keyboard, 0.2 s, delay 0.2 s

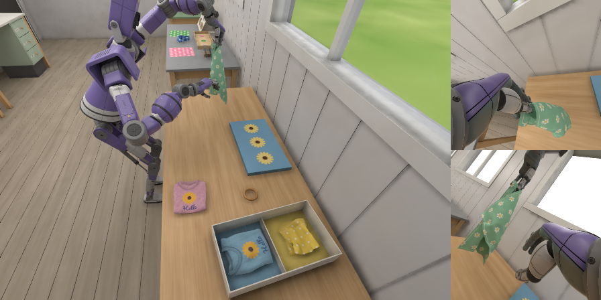R -56 595 1070, 46 77 44, 55 -64 53, 43, tips 15 17 124, 21 76 125, 4 76 125, -13 77 122. L -32 419 1287, -12 99 -12, -68 -17 -71, 0, tips 19 -47 125, 25 -55 127, 5 -47 126, -12 -47 122. Base. Camera 841, 3 70 71, 100 -4 0

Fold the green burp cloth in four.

L> a1 s1 e8
